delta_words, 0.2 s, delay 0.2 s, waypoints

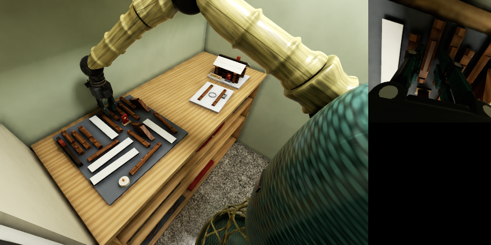R -371 580 642, -1 100 0, 64 0 77, 30. Base. Camera 639, 2 73 69, 100 -3 0

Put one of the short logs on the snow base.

R down 11 near 1 ccw 1 close 3 B500500499
